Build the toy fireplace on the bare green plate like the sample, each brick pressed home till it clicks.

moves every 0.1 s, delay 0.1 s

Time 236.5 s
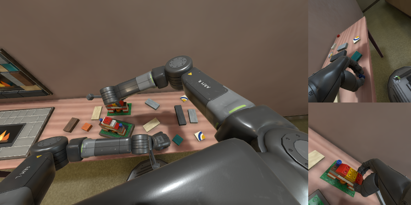C555 R445643349499600500493500600026t515525624i523567624m507566625r490543556l478541551e522569329 L509663287499600500412500453008t515464623i523441625m506441625r490457556l478458551e410606268 E480554

Rt500499500i500501500m500501500 L498490501
R500497499t500498500i500501500m500501500 L497481503500498500500
R501490499t500498500i500502500m500502500 L493476508500496500500e492487507
R502482499t500495500i500506500m500507500r500499501l500499501 L486474515500493500500
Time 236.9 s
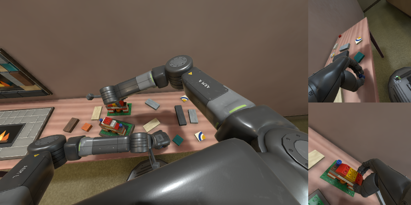C555 R445642348500600499493501600031t515523624i523569625m507568625r490543556l478541551e522568329 L508658288500600500413500451008t515464623i523441625m506441625r490457556l478458551e410604268 E480554

R508478501t500495500i500507500r500498504l500499504 L478475524500490500500
R517477503500501500500i500505501l500499503 L473476530500487500500
R530480506500502500500m500502500r500499507l501499506 L469478534500485500500
R542485508500502500500l501499504 L468480536501484500500
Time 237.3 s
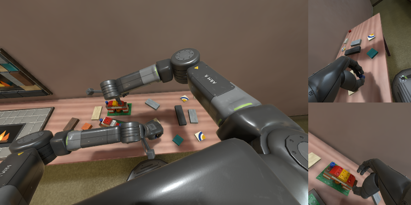C555 R450634350499600499494501600042t515518624i523576625m507575625r490541560l478540555e527563331 L499648299500600500421500438008t515464623i523441625m506441625r490457556l478458551e403598269 E480554

R550491510500502500500r500500504l501499504 L468482536501484500500e483484498
R553495511500502500500r500500502 L468482536501485500500
R555500511500502500500 L468483536501485500500
R555503511500503500500 L467485536501484500500
